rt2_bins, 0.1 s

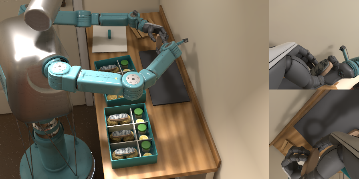R 634 -104 199, 18 98 3, 1 3 -100, 80, tips 15 -1 125, 21 94 126, 4 95 125. L 634 -91 201, -36 -93 -5, -93 36 0, 28, tips 15 -26 124, 21 -69 125, 4 -70 125. Base. Camera -163 -1390 1386, 32 62 -71, 89 -45 0

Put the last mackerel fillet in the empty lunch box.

0 128 128 128 128 128 128 37 128 125 128 128 131 128 128 131 128 128 128 128 128 128 128 222 128 128 128 128 128 128 128 128 128 128 128 128
